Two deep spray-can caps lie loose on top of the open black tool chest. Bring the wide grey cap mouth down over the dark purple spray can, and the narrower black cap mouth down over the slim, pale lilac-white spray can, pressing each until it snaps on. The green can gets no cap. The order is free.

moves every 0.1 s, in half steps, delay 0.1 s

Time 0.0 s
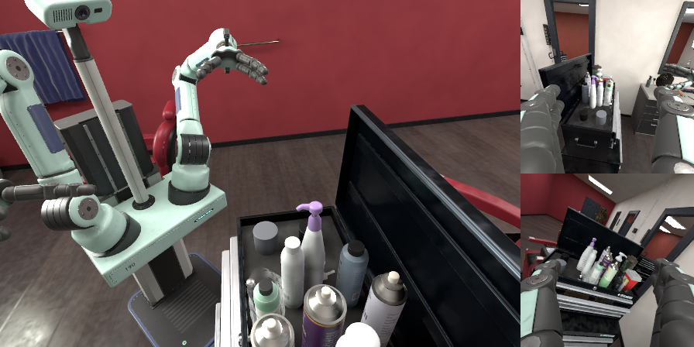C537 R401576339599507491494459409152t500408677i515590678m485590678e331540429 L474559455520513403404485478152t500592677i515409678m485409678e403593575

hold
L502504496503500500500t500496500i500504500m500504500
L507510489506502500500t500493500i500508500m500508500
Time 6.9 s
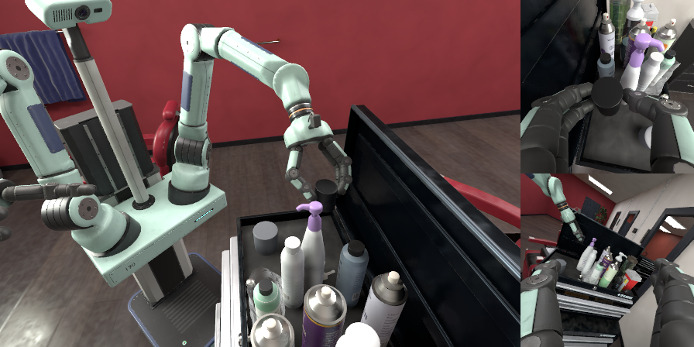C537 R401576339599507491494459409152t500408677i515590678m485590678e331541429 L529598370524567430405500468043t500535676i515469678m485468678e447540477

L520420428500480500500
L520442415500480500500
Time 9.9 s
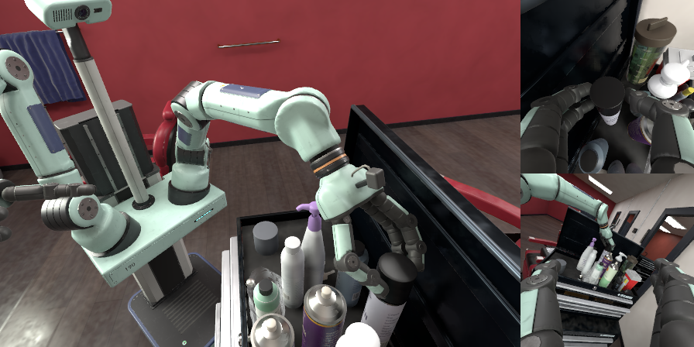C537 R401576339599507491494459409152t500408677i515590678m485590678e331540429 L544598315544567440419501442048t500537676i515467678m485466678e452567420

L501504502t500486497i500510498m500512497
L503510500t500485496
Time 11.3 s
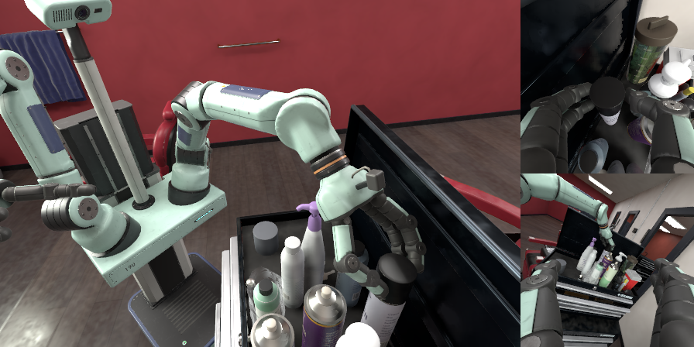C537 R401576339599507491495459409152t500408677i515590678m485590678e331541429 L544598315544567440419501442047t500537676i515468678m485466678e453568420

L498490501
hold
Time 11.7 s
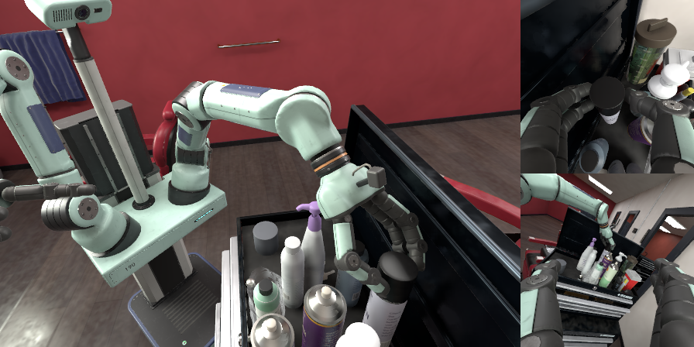C537 R401576339599507491495459409152t500408677i515590678m485590678e331540429 L544597316544567440419501442047t500537676i515468678m485466678e453568420

hold
hold
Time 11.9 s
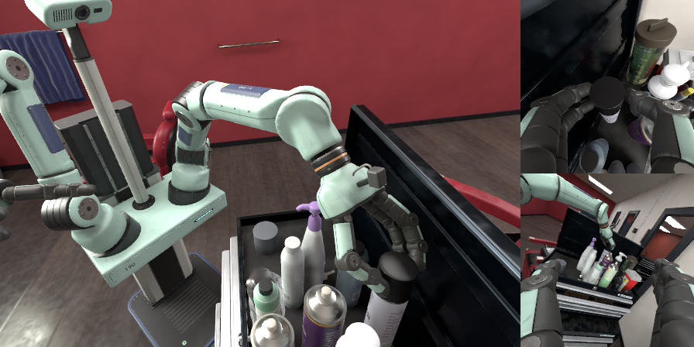C537 R401576339599507491495459409152t500408677i515590678m485590678e331540429 L544597315544567440419501442047t500537676i515468678m485466678e453568420

hold
hold
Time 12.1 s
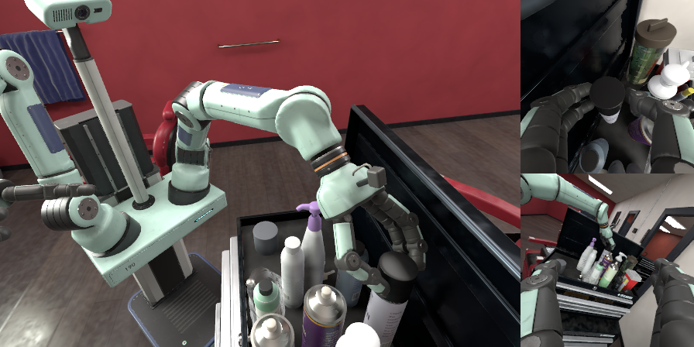C537 R401576339599507491494459409152t500408677i515590678m485590678e331540429 L544597315544567440419501442047t500537676i515468678m485466678e453568420

L500506500t500487497i500510498m500511498
L500512500t500494499i500504499m500505499
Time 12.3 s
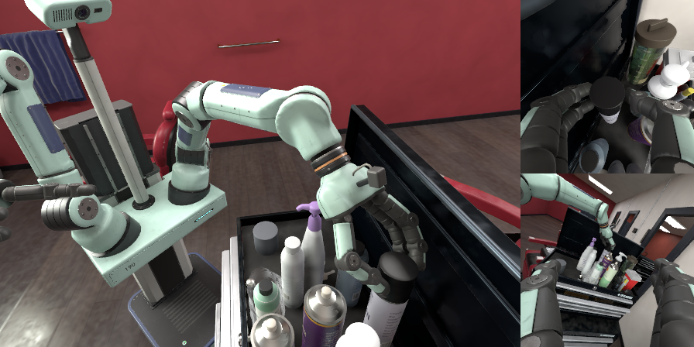C537 R401576339599507491494459409152t500408677i515590678m485590678e331540429 L544598315544567440419501442047t500537676i515467678m485466678e453568420

Lt500501500i500500499m500499500
L498504501i500499500
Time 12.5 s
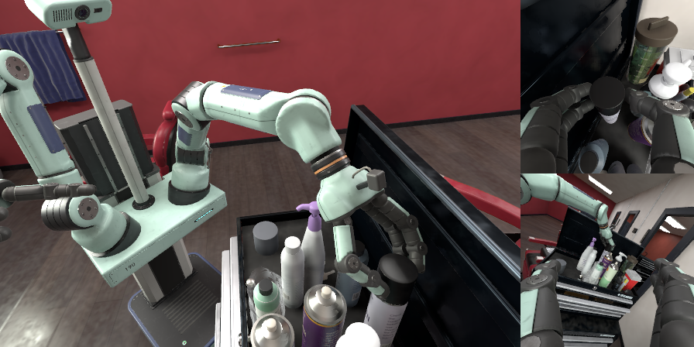C537 R401576339599507491494459409152t500408677i515590678m485590678e331540429 L544598315544567440419501442049t500538676i515467678m485466678e452567420

Lm500499500
Lt500501500i500499500m500499500
Lt500502500i500498500m500498500
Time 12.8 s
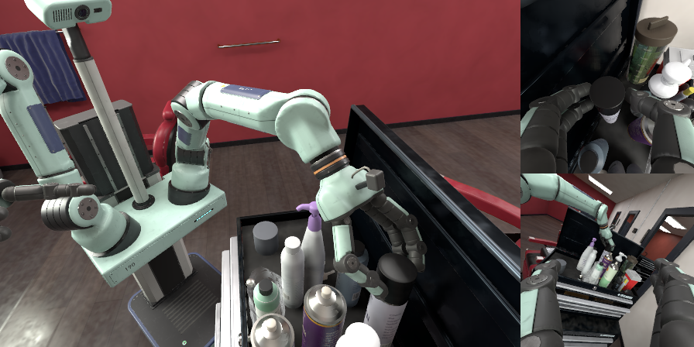C537 R401576339599507491494459409152t500408677i515590678m485590678e331540429 L544599315544567440419501442051t500539676i515466678m485465678e452567420

Lt500504500i500496500m500496500
hold
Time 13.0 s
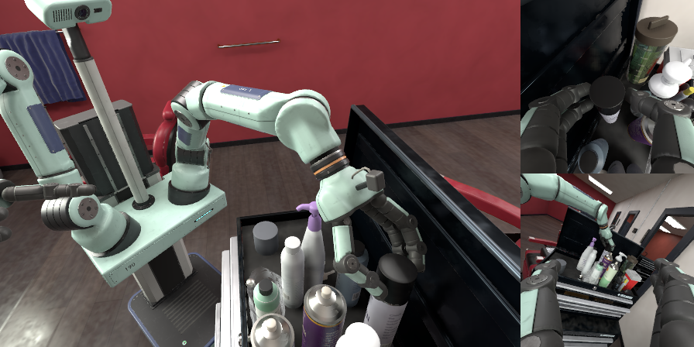C537 R401576339599507491494459409152t500408677i515590678m485590678e331540429 L544599315544567440419501442053t500540676i515464678m485464678e452567420

Lt500502500
Lt500499500i500497500m500498500
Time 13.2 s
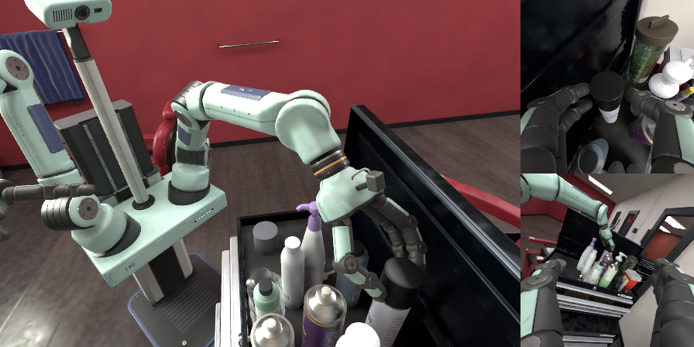C537 R401576339599507491494459409152t500408677i515590678m485590678e331540429 L544599315544567440419501442058t500542676i515462678m485461678e452567420

Lt500499500
hold
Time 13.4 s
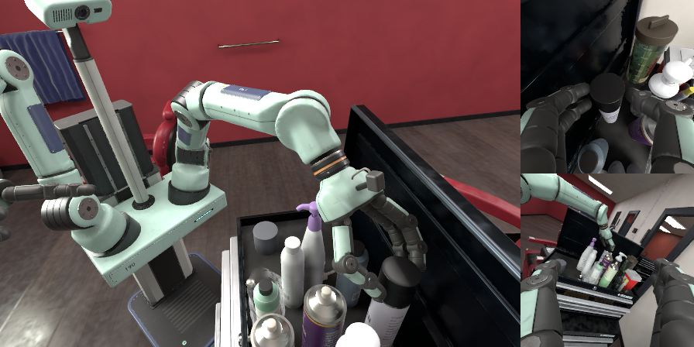C537 R401576339599507491494459409152t500408677i515590678m485590678e331540429 L544599315544567440419501442058t500542676i515462678m485461678e452567420

hold
hold
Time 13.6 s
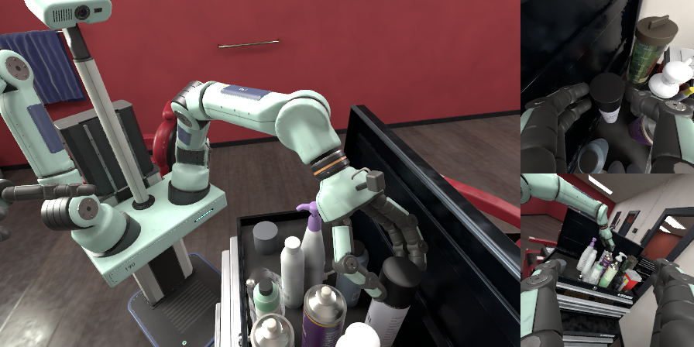C537 R401576339599507491494459409152t500408677i515590678m485590678e331540429 L544599315544567440419501442059t500542676i515460678m485460678e452567420

Lt500501500
hold
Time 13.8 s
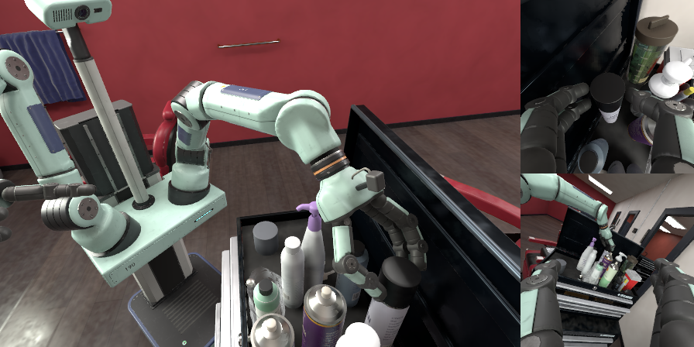C537 R401576339599507491494459409152t500408677i515590678m485590678e331540429 L544599315544567440419501442059t500542676i515460678m485460678e452567420

hold
hold
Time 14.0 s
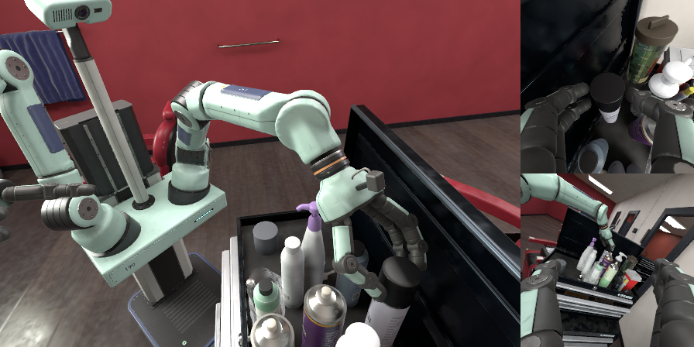C537 R401576339599507491494459409152t500408677i515590678m485590678e331540429 L544599315544567440419501442059t500542676i515460678m485460678e452567420

L498490504t500503500i500497500m500497500
L495476510t500506500i500493500m500493500
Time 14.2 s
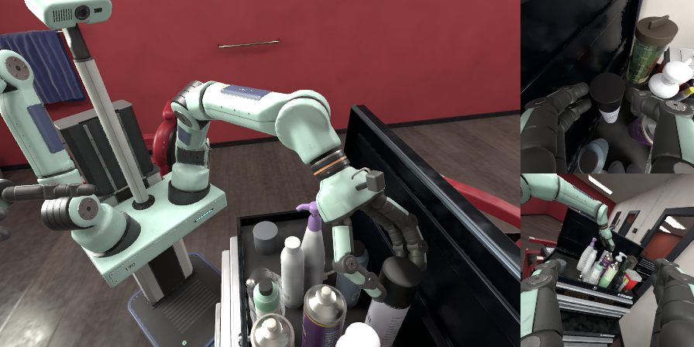C537 R401576339599507491494459409152t500408677i515590678m485590678e331540429 L544599316544567440419501442060t500542676i515460678m485460678e452567420

L489454518t500509500i500490500m500490500
L481440527t500511500i500489500m500489500
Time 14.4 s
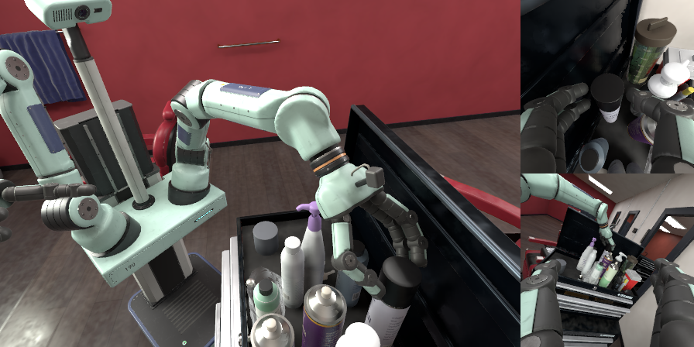C537 R401576339599507491494459409152t500408677i515590678m485590678e331540429 L543596317544567440419501442068t500546676i515456678m485456678e451565422

L469440544t500509500i500490500m500490500
L460450561m500494500e448446547
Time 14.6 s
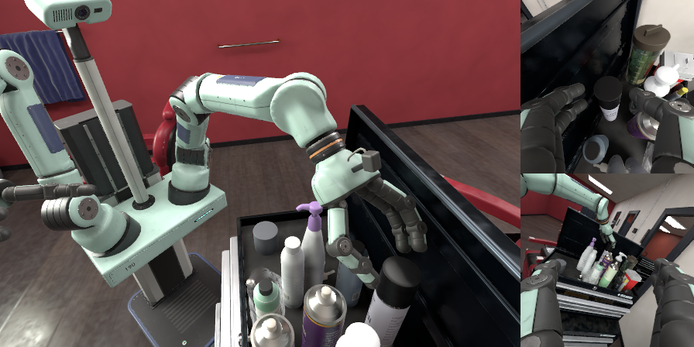C537 R401576339599507491495459409152t500408677i515590678m485590678e331540429 L541589320544567440419501442081t500553676i515449678m485449678e449561425

L448462575501498502500i500497500
L441476585503496503500
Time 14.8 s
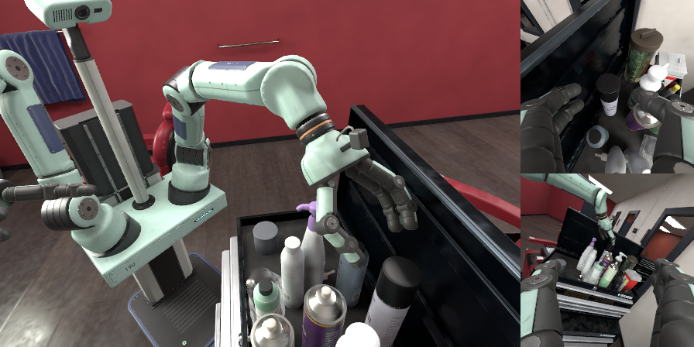C537 R401576339599507491495459409152t500408677i515590678m485590678e331540429 L536584327544566440419501442088t500556676i515445678m485445678e441554432

L436490586
L434500583504496502500
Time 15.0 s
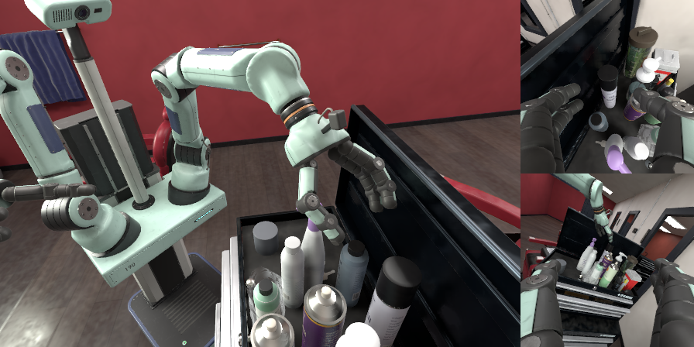C537 R401576339599507491495459409152t500408677i515590678m485590678e331540429 L530582336544567440419500441089t500556676i515445678m485445678e434548441

L433510573504494502500e438460579
L434516564e443468572
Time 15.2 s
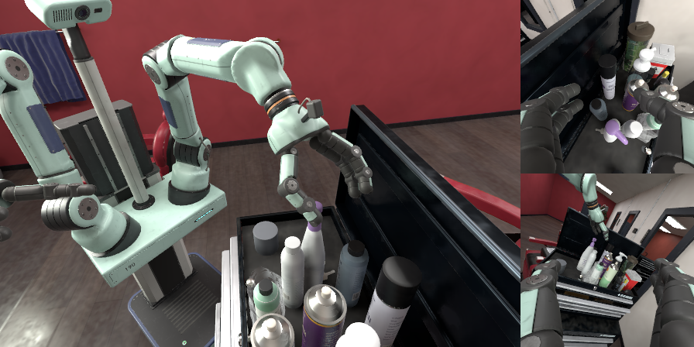C537 R401576339599507491495459409152t500408677i515590678m485590678e331540429 L523582345545567441420500440089t500556676i515445678m485445678e427543450

L437524562503496503500e445476565
L438534560503496503500e445482559
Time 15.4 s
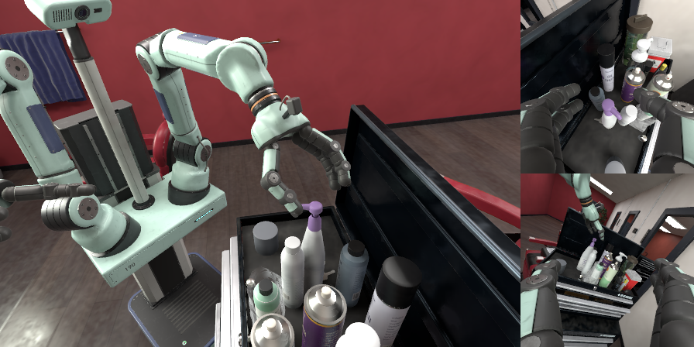C537 R401576339599507491495459409152t500408677i515590678m485590678e331540429 L516584351545568442421500439089t500556676i515445678m485445678e421540457

L438544560504494502500e446488557
L440554562504494502500e444492555
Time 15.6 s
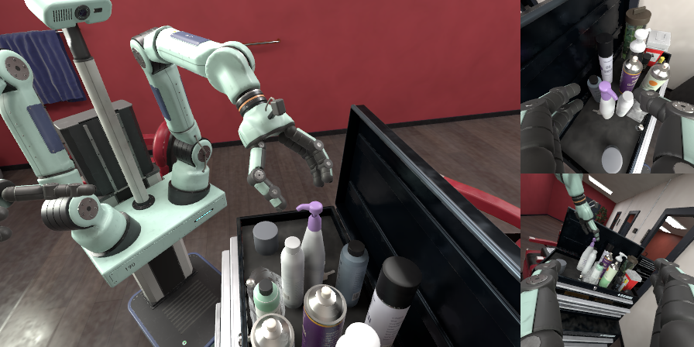C537 R401576339599507491495459409152t500408677i515590678m485590678e331540429 L509588358545568443422500438089t500556676i515445678m485445678e416539464

L444564564504494502500
L448572562
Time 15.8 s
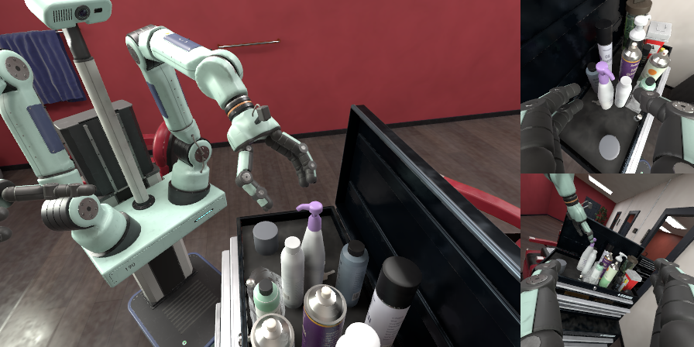C537 R401576339599507491495459409152t500408677i515590678m485590678e331540429 L503594364546569444423500436089t500556676i515445678m485445678e410538470

L451578560504496502500
L455582559503494503500
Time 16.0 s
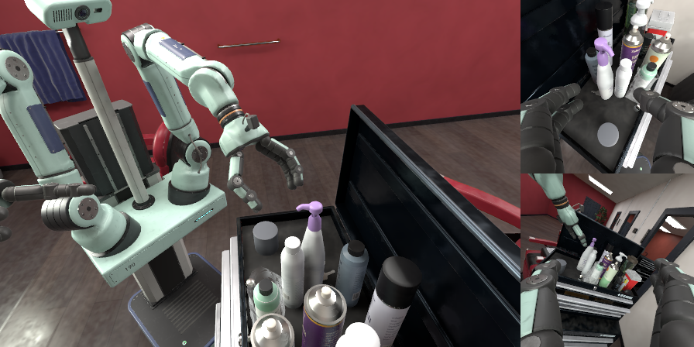C537 R401576339599507491495459409152t500408677i515590678m485590678e331540429 L497602371547569445424500435089t500556676i515445678m485445678e405538475

L459582556503494503500
L463584550503496503500
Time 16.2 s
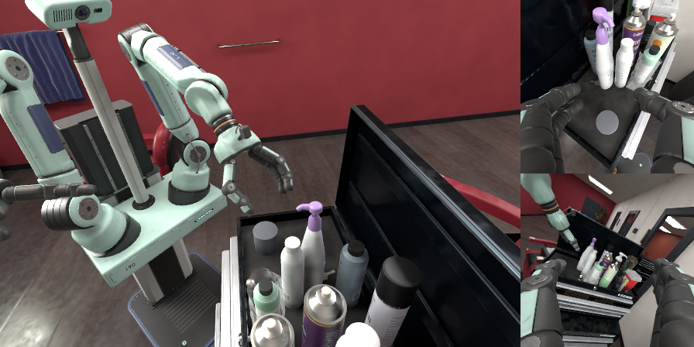C537 R401576339599507491495459409152t500408677i515590678m485590678e331540429 L493611377547570446425500434089t500556676i515445678m485445678e402538478

L471584540504496502500
L484578524504496502500
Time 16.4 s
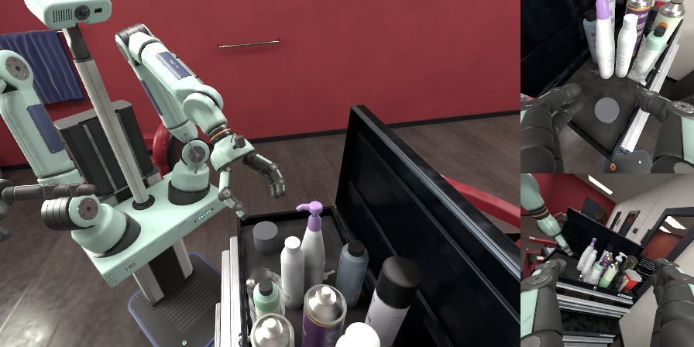C537 R401576339599507491495459409152t500408677i515590678m485590678e331540429 L489620382547571447426499433089t500556676i515445678m485445678e400539480

L493566511
L500544503501498502500
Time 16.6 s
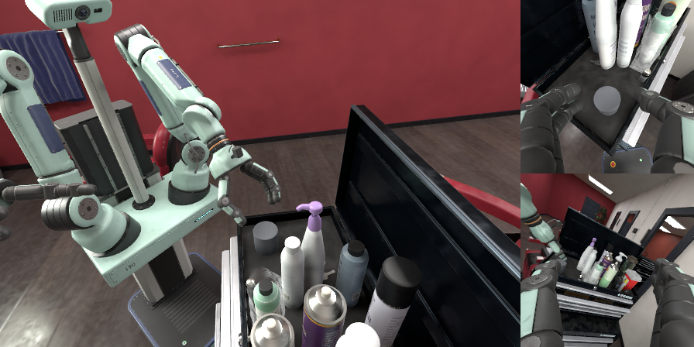C537 R401576339599507491495459409152t500408677i515590678m485590678e331541429 L488626384548571449427500432089t500556676i515445678m485445678e400539479

L503526500
hold
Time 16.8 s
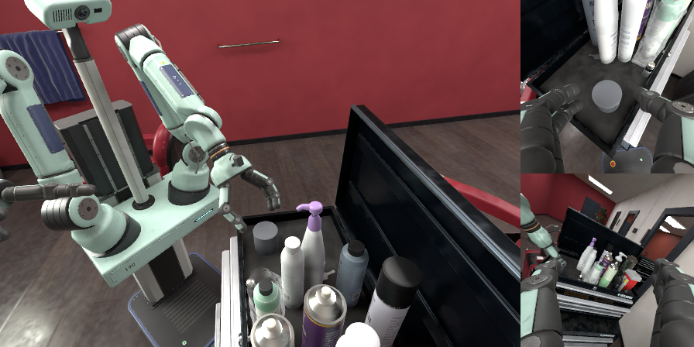C537 R401576339599507491494459409152t500408677i515590678m485590678e331541429 L488632384548572450427500431089t500556676i515445678m485445678e402538476

L500502500
hold
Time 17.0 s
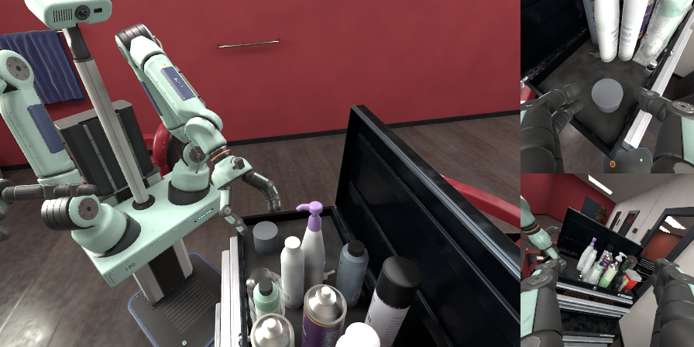C537 R401576339599507491494459409152t500408677i515590678m485590678e331541429 L488633384548572450427500431089t500556676i515445678m485445678e402538476

L500500500
L502504499t500497500i500503500m500502500
L505520493t500494500i500505500m500505500
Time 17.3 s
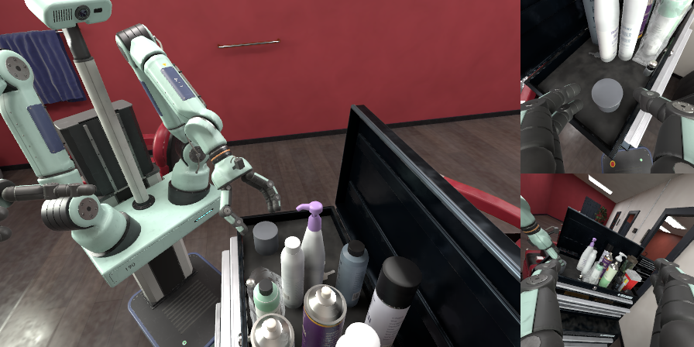C537 R401576339599507491494459409152t500408677i515590678m485590678e331541429 L488633384548572450427500431089t500556676i515445678m485445678e403538476

L509536489i500505500
L512546487t500495500i500505500m500505500
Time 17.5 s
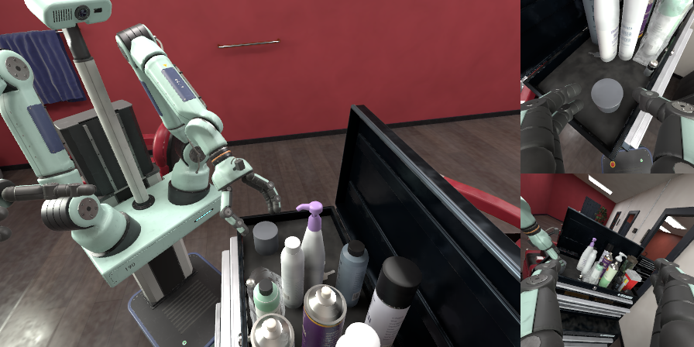C537 R401576339599507491494459409152t500408677i515590678m485590678e331541429 L488635384548572450427500431084t500554676i515447678m485447678e404538475

L512548487t500495500i500505500m500505500
L509540489t500495500i500505500m500505500
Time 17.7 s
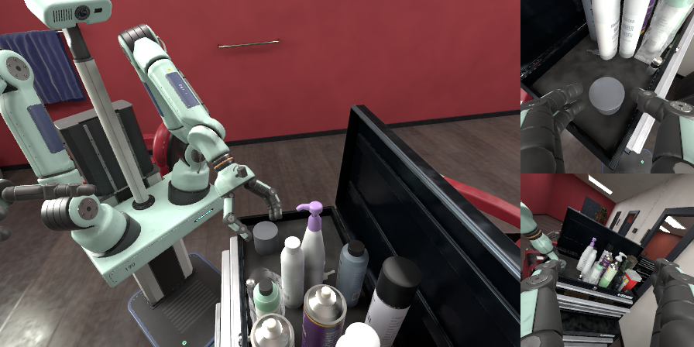C537 R401576339599507491494459409152t500408677i515590678m485590678e331541429 L489639382548572450427500431078t500551676i515450678m485450678e407538471

L508526494t500495500i500505500m500505500
L503512497t500495500i500505500m500505500
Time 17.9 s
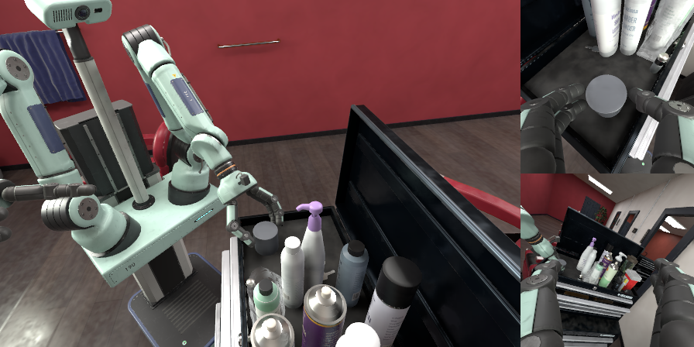C537 R401576339599507491494459409152t500408677i515590678m485590678e331541429 L491645381548572450428500431071t500547676i515454678m485453678e412538467

Lt500495500i500505500m500505500
Lt500496500i500505500m500505500
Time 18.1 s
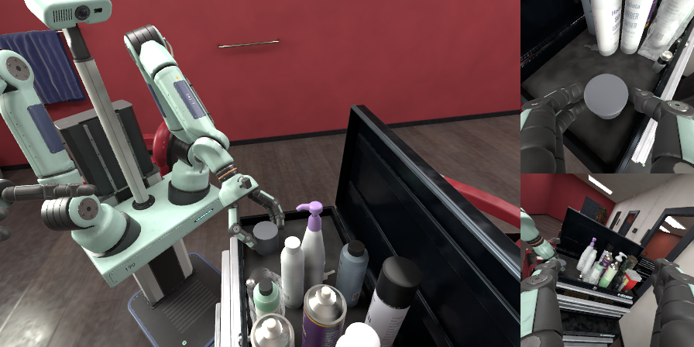C537 R401576339599507491494459409152t500408677i515590678m485590678e331541429 L491646381548572450427500431066t500544676i515456678m485456678e413538467

Lt500499500i500501500m500501500
Lt500494499i500504499m500504499
Lt500489498i500507499m500507499
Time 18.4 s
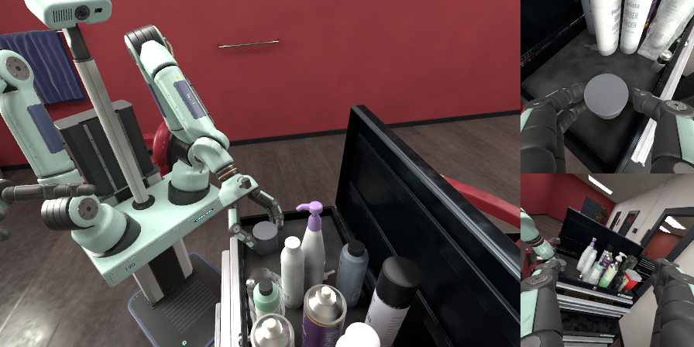C537 R401576339599507491494459409152t500408677i515590678m485590678e331541429 L491646381548572450427500431064t500544676i515457678m485457678e413538467

Lt500487498i500509499m500509499
Lt500487498i500509499m500510499
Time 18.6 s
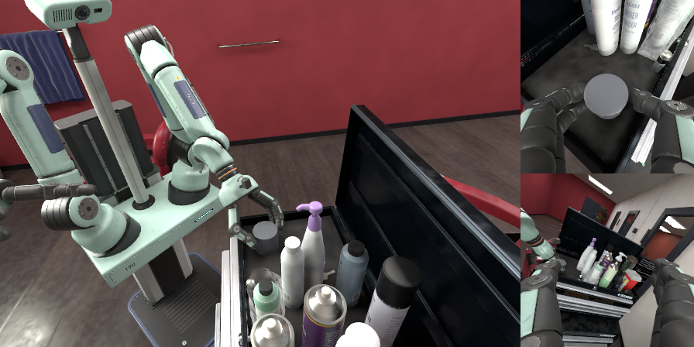C537 R401576339599507491494459409152t500408677i515590678m485590678e331541429 L491646381548572450427500431062t500542676i515458678m485457678e413538467

Li500510499
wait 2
L500490497
L501478492
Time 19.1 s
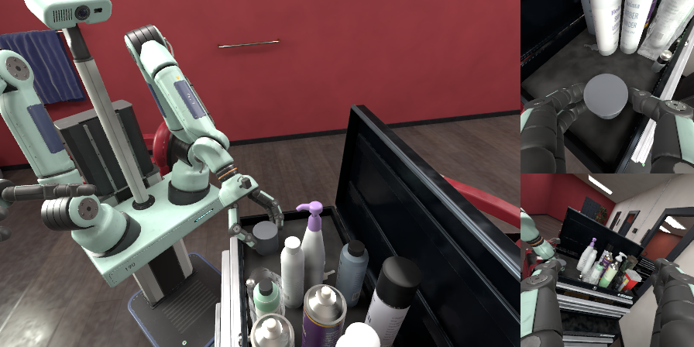C537 R401576339599507491494459409152t500408677i515590678m485590678e331541429 L491645381548572450427500431062t500542676i515458678m485457678e412538467

L500460484
L499442477
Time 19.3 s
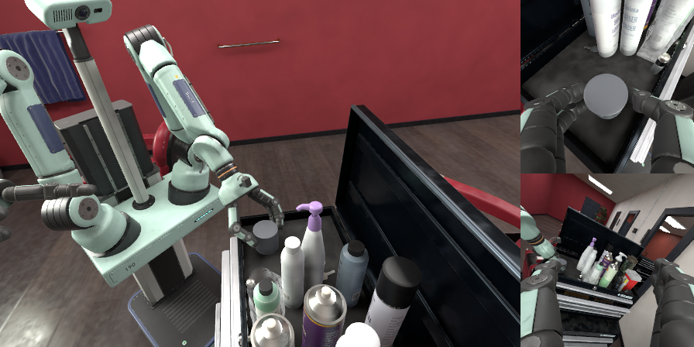C537 R401576339599507491494459409152t500408677i515590678m485590678e331541429 L491643380548572450427500431062t500542676i515458678m485457678e410538467

L494424465500502500500
L491416458500504500500
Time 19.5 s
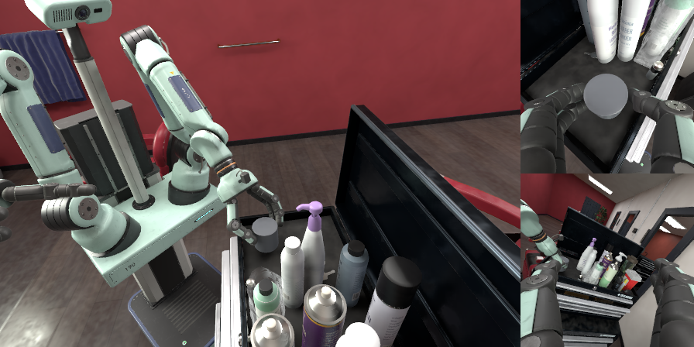C537 R401576339599507491494459409152t500408677i515590678m485590678e331541429 L491636377548572449427500431062t500542676i515458678m485457678e406539468

L488412452500506500500e481502503
L487412448500508500500e490502498
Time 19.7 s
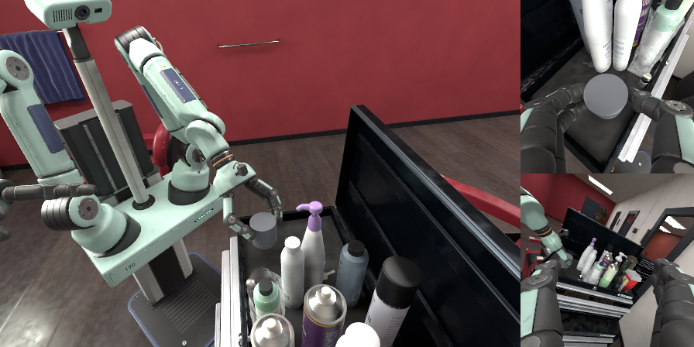C537 R401576339599507491494459409152t500408677i515590678m485590678e331540429 L490629373547572449426500432062t500542676i515458678m485457678e404539468

L489414447500508500500e494502492
L489414447500508500500e500504487
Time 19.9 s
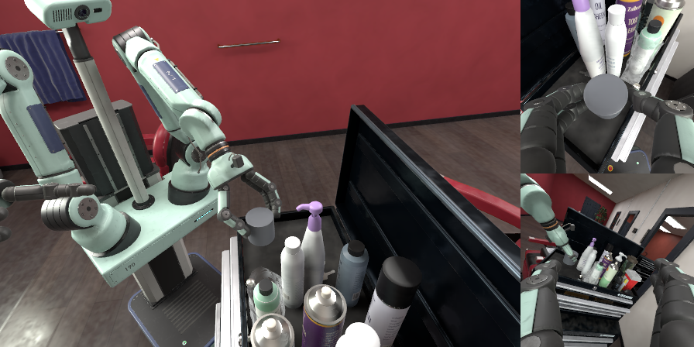C537 R401576339599507491494459409152t500408677i515590678m485590678e331540429 L488617366545572447424500435062t500542676i515458678m485457678e402540467

L492414444500508500500
L495416441499508498500
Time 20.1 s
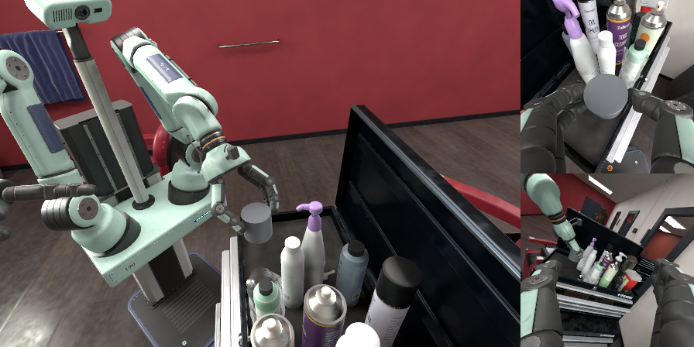C537 R401576339599507491494459409152t500408677i515590678m485590678e331541429 L487608361543572446422500437062t500542676i515458678m485457678e403540465

L501420436499508498500
L507426434498508501500
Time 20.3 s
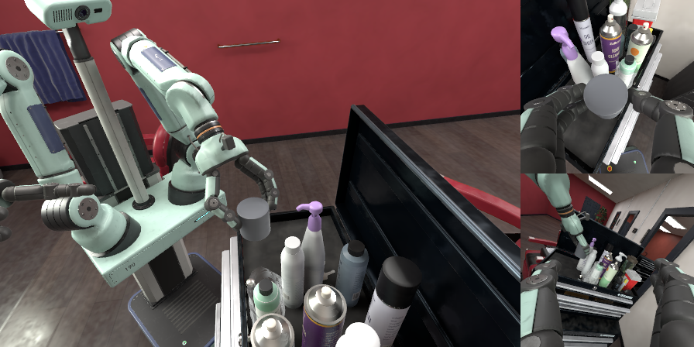C537 R401576339599507491494459409152t500408677i515590678m485590678e331541429 L487599354542572445421501439062t500542676i515458678m485457678e404541462

L518434432498508501500
L528444431
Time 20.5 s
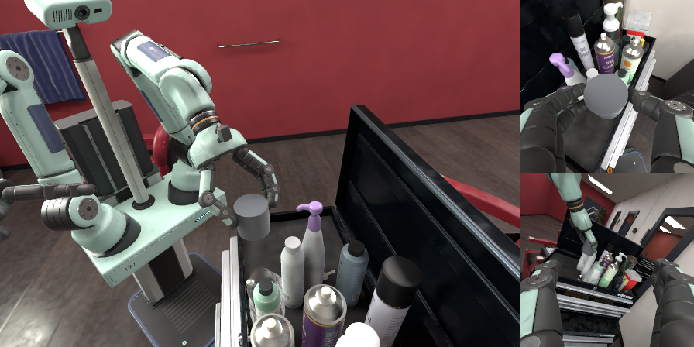C537 R401576339599507491494459409152t500408677i515590678m485590678e331541429 L488591347540572444419500441062t500542676i515458678m485457678e408542456

L532462439499506498500
L531476450497506500500
